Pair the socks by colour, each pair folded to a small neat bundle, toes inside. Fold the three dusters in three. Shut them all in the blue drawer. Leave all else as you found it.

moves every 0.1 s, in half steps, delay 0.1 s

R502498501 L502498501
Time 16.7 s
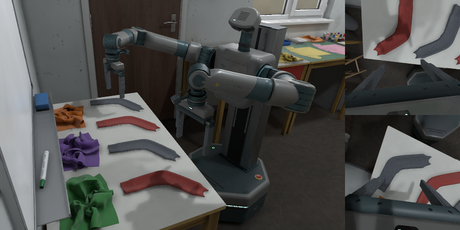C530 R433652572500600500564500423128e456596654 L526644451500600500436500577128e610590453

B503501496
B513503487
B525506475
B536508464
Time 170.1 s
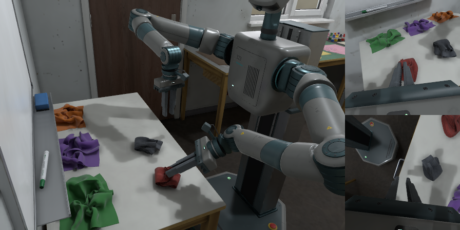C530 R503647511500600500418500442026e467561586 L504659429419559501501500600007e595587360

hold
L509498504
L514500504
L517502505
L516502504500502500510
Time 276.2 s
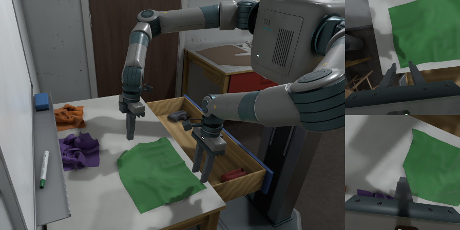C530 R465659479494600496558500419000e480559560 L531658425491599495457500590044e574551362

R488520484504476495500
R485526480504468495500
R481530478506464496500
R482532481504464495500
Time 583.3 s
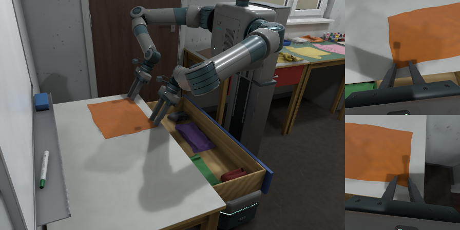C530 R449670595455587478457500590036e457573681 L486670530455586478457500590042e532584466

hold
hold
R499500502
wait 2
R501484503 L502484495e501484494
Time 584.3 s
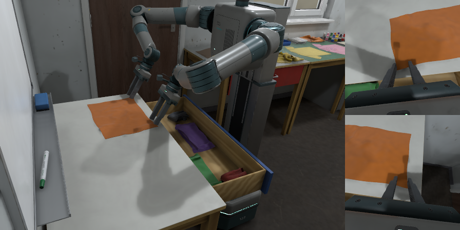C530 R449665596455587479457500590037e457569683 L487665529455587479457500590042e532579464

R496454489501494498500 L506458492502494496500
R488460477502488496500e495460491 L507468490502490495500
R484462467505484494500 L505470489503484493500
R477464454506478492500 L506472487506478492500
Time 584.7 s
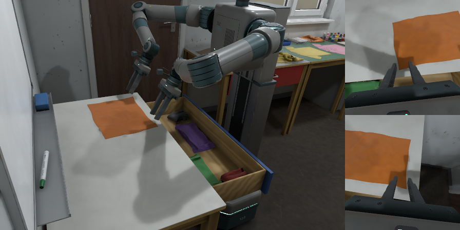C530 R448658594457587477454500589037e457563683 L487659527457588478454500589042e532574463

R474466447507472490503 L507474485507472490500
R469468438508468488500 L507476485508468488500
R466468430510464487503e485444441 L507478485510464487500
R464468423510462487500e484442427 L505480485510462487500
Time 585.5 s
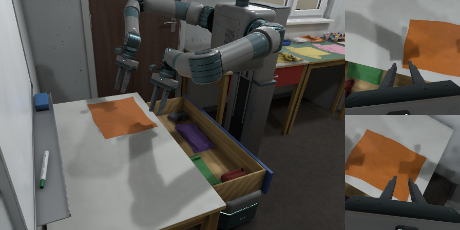C530 R437649573479595476425500566042e453547664 L488652523478594475425500566042e533572462

R474482416513458490500 L503488488513458490500e509500491
R480486419512460492500 L503492493515460491500e507504494
R487490422511460494500 L502496495512462492500e508510493
R494496425511462496500 L501496498511462494500
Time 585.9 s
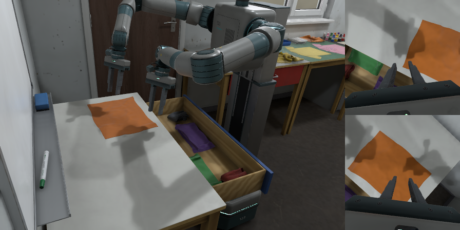C530 R432647560489597479412500547042e451547649 L489651521489597479411500547042e534572461

R498498427511462496500 L500498500511464496500
R504504423510462498500 L499502502510462498500
R508508418510462498500 L499506502510462498500
R512512414510460498500 L498510504512460499500
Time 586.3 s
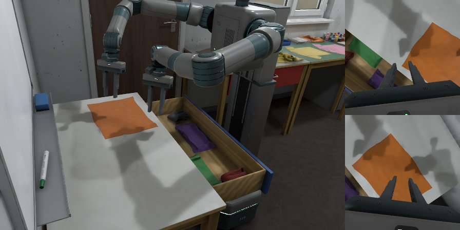C530 R432647547496599483404500527042e451550635 L488651521495598483404500527042e535574460

R514514410510460498500 L498510505512458499500
R516518406511458500500 L499512506512458499500
R517520404511458500500 L497514507511458500500e505518498
R521522404510458502500 L497514507511458500500
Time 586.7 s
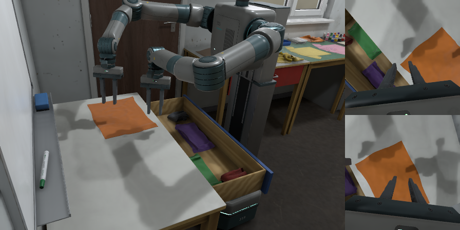C530 R433650533500599489400501505042e454556616 L488653521500599489400500505042e536578460

R520522406508460501500 L497516507508460501500
R520522411507460503500 L496516509508462501500
R520522412507462503500 L498516510508464501500
R521522419507466503500 L496514509508464501500
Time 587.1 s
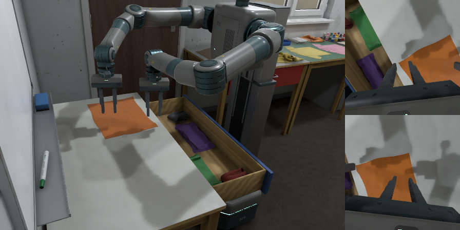C530 R436654518502600494402501482042e461562598 L487656522501600494402500483042e537581460

R518520425507468503500 L497514507507466503500
R517518433505472502500 L497512507507470503500
R515516443505474504500 L499510508505476502500
R512512453503480503500 L499508508504480502500
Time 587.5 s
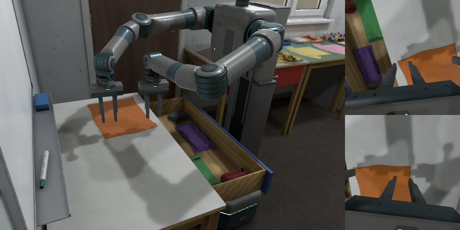C530 R439657506502600499406501465042e471569582 L486658523501600498406500465042e539584459

R511508466503484503500 L499506506504484502500
R507504479501490503500
hold
hold
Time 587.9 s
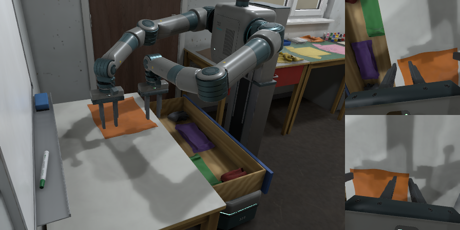C530 R440659500500600500409500458042e477572575 L486659524500600500410500457042e539585459

hold
hold
hold
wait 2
R501498507 L500498504
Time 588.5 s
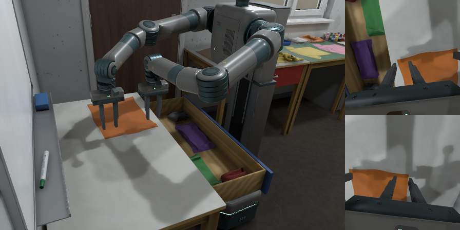C530 R440659499500600500410500457042e477572575 L486659524500600500410500457042e540585459

R502496510 L499498506
hold
hold
hold
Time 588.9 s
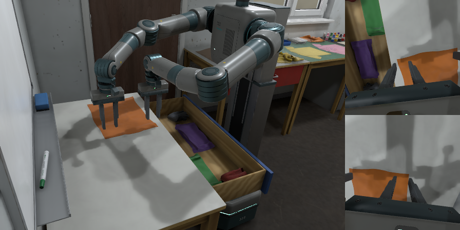C530 R440659500500600500410500457042e476572576 L486659524500600500410500457042e539585459

hold
R500516504500498500500 L501518503500496500500
R498536504500496500500 L501536503500494500500e504542511
R497554503500494500500 L501554503500492500500e511566514
R497558501500494500500 L501558503500492500500e515574515
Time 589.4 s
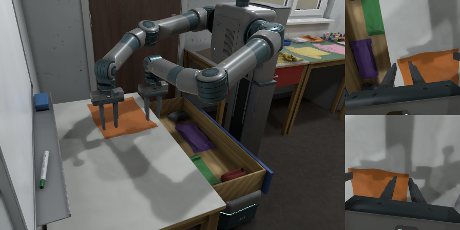C530 R440662500500600500410500456042e478575574 L486662525500600500410500455042e540590460

R498548504 L502550501e511560514
R503536503 L501536503499496502500
R502522505 L501524503
R502514505 L500514504
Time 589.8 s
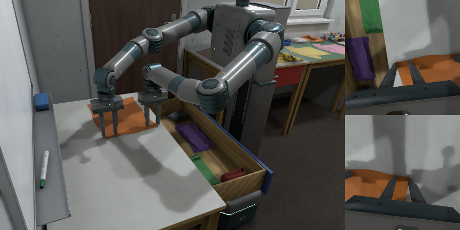C530 R439670500500600500411501454042e483582570 L486670524500600501412500453042e542598461

L501508503
R504502506 L501504503
hold
hold
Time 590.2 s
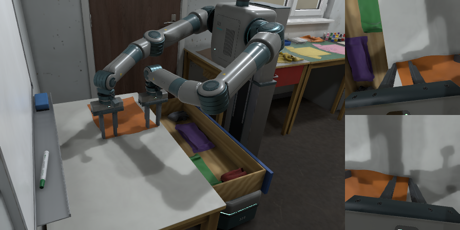C530 R439671500500600500411500454042e484583569 L486671525499600500412500452042e542598461

hold
R506502507500500500492 L499504502500500500492
R506502507500500500490 L497504501500500500490
R507502508500500500494 L496504500501500498494
R509502509500500500490 L496504498501500498490
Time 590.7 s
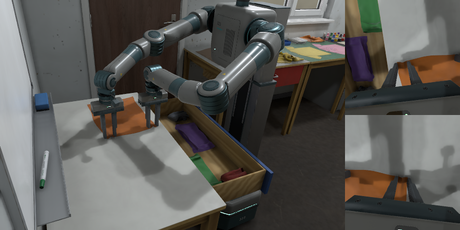C530 R439671500500600501411500454029e483582570 L485671524499600500412499452029e542598461

R511502509 L495504498
R511502509498500499494 L495504498500500500494
R513502510 L493504497
R512502512500500500494 L493504497500500500494
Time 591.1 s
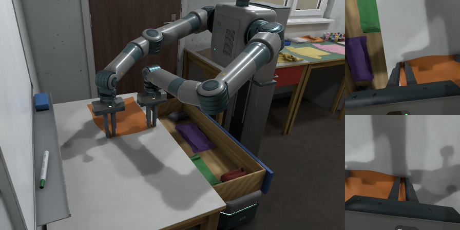C530 R441671500500600500411500454017e480581573 L484671524500600500412500452017e542598462

R512502512500500500500 L491504496
R511502509500500500497 L493504497500500500497
R511502509 L493504497
R509502509500500500495 L493504497498500499495
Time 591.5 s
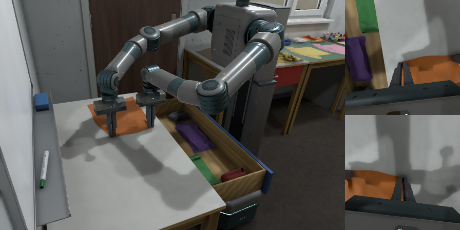C530 R442671501500600500411500454006e477579575 L483671523500600501412500452006e541598462

R509502509
R507502508 L496504500
hold
hold
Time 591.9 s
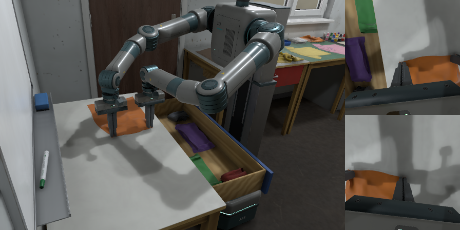C530 R443671502500600500411500454002e476579577 L482671523500600500412500452002e541598462

L500504500
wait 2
R497458516 L495460511500502500500
R491414529 L491416520500504500500
R484382541500504500500 L487384529500508500500e466438507
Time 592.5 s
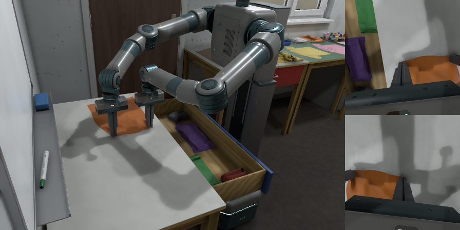C530 R442667503499600500411499454002e473575580 L481667523500600500412500453002e539596462

R485376553501506498500e455408557 L491378535500512500500e465432509
R485384557501512498500 L493386536500516500500
R484394561501516498500 L493394534500518500500
R483402562501522498500 L495404531500522500500
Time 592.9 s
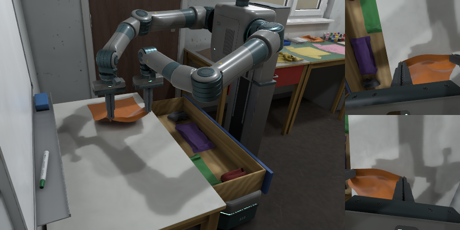C530 R439649511499600500409499458002e465560590 L479649529500600500408500460002e534585464

R485406563501526498500 L496408529500524500500
R487410562501528498500 L497412525500526500500
R490412561500528500500 L500412520498526499500
R491412559500530500500 L503412512498528499500
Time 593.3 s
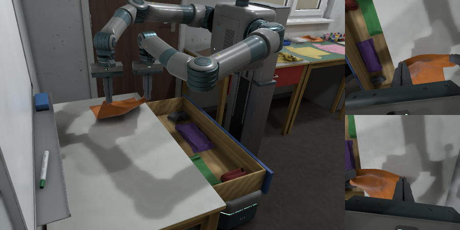C530 R437634520500600500404500472002e461549601 L479635533500600500404500472002e530577466

R494412558500532500500 L506412507500530500500
R496412557501534498500 L506412501500534500500e494432499
R500412559501536498500e496440553 L507414499500536500500e500416496
R504414559501538498500 L507414494500538500500e502416495
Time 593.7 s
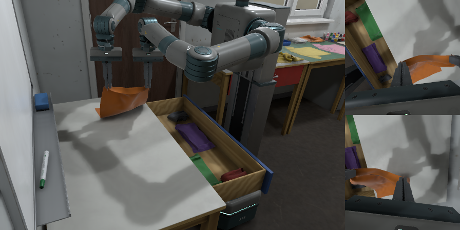C530 R435621529500600500401500490002e459539611 L479621533500600500401500490002e529567466

R507414558500540500500 L509416495500538500500e503428497
R512420556500540500500 L509420495500540500500e505432498
R514424552500540500500 L508424493500540500500e511426496
R515432549501540498500 L509430491500540500500
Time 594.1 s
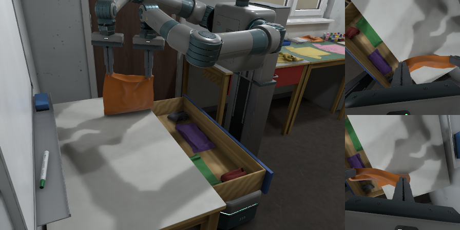C530 R436608538499600499401500511002e459528621 L480608532500600500401500511002e530555465

R520440544501540498500 L507438490501540498500
R522448538501538498500 L507448490501538498500
R522452534502536501500 L505454489500536500500e510462498
R525458533502534501500 L506458487500536500500e515452496
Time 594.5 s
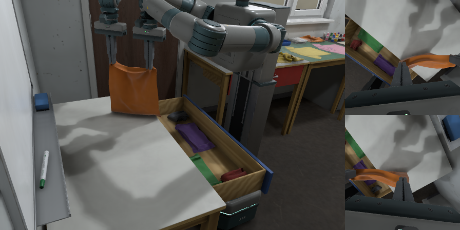C530 R439599545500600500405500532002e460521627 L481599530500600501405500532002e532548464

R525458531500534500500 L505460485500534500500e515456496
R528462530500534500500 L505462485500534500500
R529464528501534498500 L503464484500534500500
R530468526501534498500 L502466481500534500500
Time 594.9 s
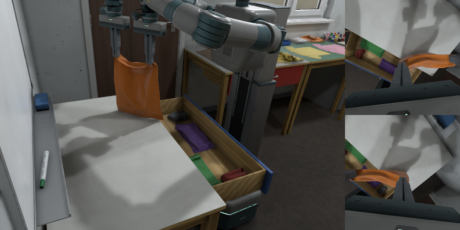C530 R443593549500600500413500549002e462516632 L481593528500600501413500549002e534541463

R530470526501534498500 L503470479500534500500e511480494
R532472525500534500500 L503472479497532501500e516468494
R535474524500534500500 L505474480497532501500e516468494
R538478523500532500500 L506478483500532500500e511484494
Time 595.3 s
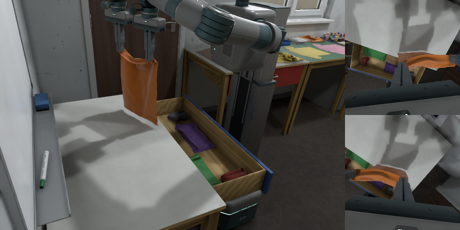C530 R448589553500600500424500565002e464511637 L481589525500600500423500564002e537537462

R540480522500534500500 L506480483500534500500e510494493
R545484522500536500500 L507484484500536500500
R552484521501538498500 L509486484500538500500
R560486523501538498500 L513486486500538500500
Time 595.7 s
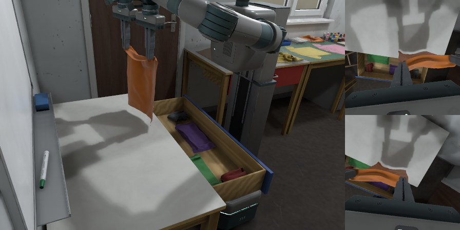C530 R454586556500600500437500578002e466506641 L482586522500600500437500578002e539536461

R562486523501538498500 L514488489500538500500e513492490
R557490519500534500500 L513490490500534500500e514482493
R547492517500528500500 L510492492500528500500e513480495
R532496512500518500500 L506494496500518500500e507486499
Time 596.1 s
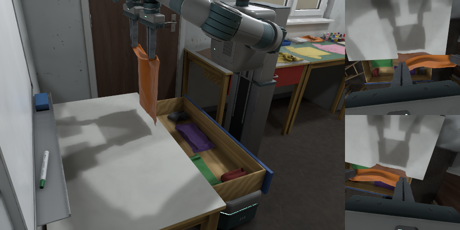C530 R463585560500600500453500588002e469502643 L484585520500600500453500588002e541534460

hold
hold
L502498501
hold
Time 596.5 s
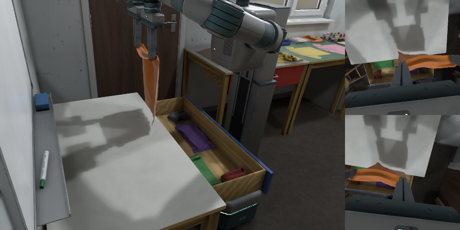C530 R465585560500600500457500590002e470501644 L484585520500600500457500590002e542533459

hold
hold
hold
R501498498
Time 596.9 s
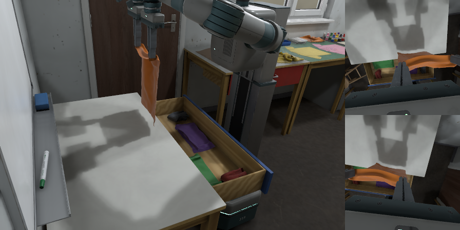C530 R465585560500600500457500590002e470501644 L484585520500600500457500590002e542533459

R502498496 L504498500
hold
hold
hold
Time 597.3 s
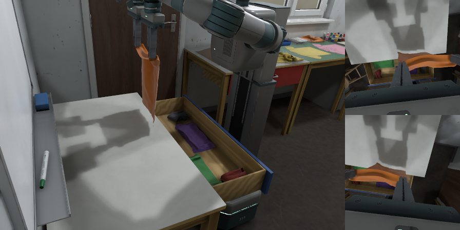C530 R465585560500600500457500590002e470501644 L484585519500600500457500590002e542533459

hold
hold
hold
hold
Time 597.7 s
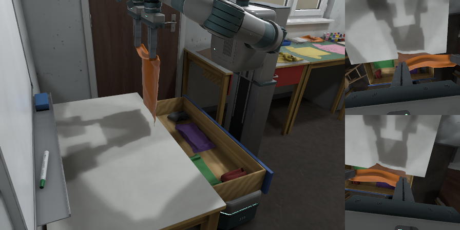C530 R465585560500600500457500590002e470501644 L484585519500600500457500590002e542533459

hold
hold
hold
hold
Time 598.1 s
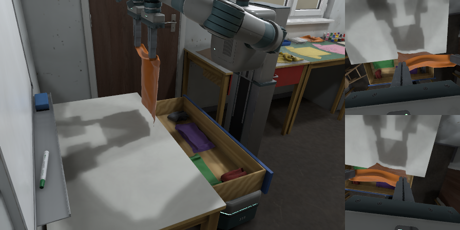C530 R465585560500600500457500590002e470501644 L484585519500600500457500590002e542533459

hold
hold
hold
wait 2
B493503500
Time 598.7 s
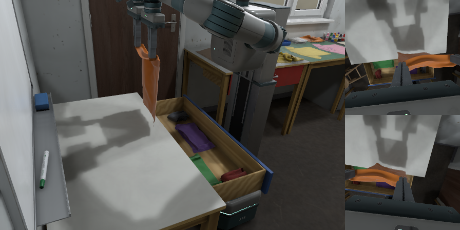C530 R465585560500600500457500590002e470501644 L484585519500600500457500590002e542533459

B479508500
B464513499
B455517499
B452519499
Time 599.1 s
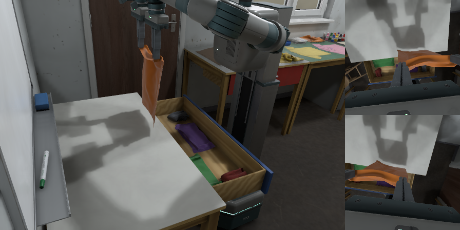C530 R475585561501600500457500590002e484500646 L494585521501600500457500590002e556532460

B456517499
B466512499
B482507499
hold
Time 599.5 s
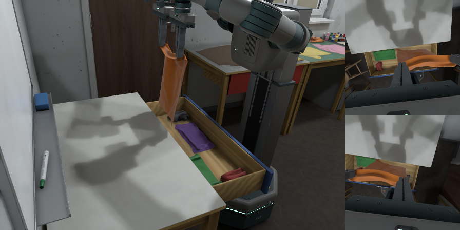C530 R495584563499600500457500590002e500501646 L515584522499600500457499590002e571533462

hold
hold
hold
hold
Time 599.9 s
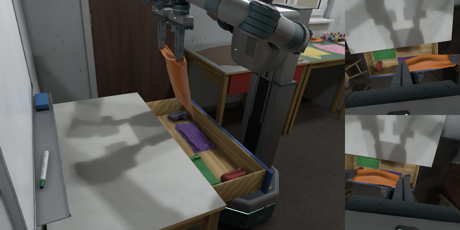C530 R493585563501600500458500591002e499501647 L512585522501600500457500590002e570533462

hold
hold
hold
hold
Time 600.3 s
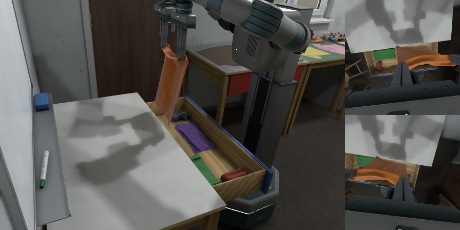C530 R494584563500600500457500590002e500501647 L513584522500600500457500590002e570533462

hold
hold
hold
hold
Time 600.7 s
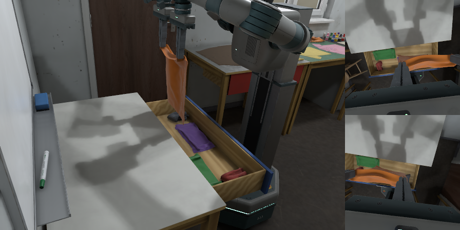C530 R494585563500600500457500590002e500501647 L513585522500600500457500590002e570533462

hold
hold
hold
hold
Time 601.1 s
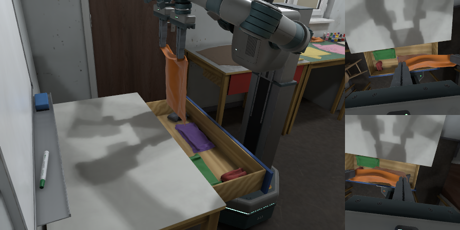C530 R494585563500600500457500590002e499501647 L513585522500600500457500590002e570533462

hold
hold
hold
hold
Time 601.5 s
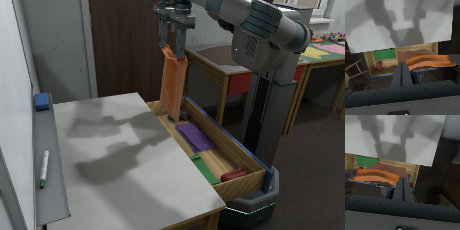C530 R494585563500600500457500590002e499501647 L513585522500600500457500590002e570533462

hold
hold
hold
hold
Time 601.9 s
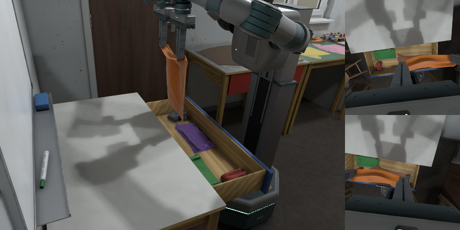C530 R494585563500600500457500590002e499501647 L513585522500600500457500590002e570533462

hold
hold
hold
hold
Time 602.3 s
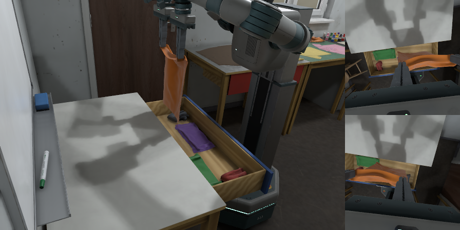C530 R494585563500600500457500590002e499501647 L513585522500600500457500590002e570533462

hold
hold
hold
hold
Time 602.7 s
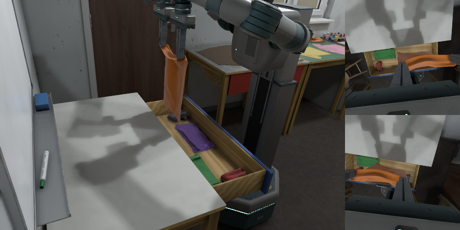C530 R494585563500600500457500590002e499501647 L513585522500600500457500590002e570533462

hold
hold
hold
hold
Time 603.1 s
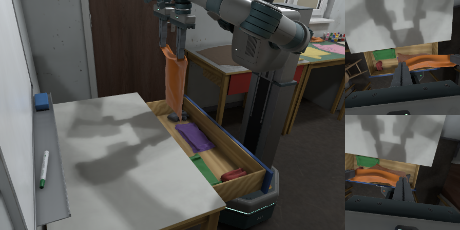C530 R494585563500600500457500590002e499501647 L513585522500600500457500590002e570533462

hold
hold
hold
hold
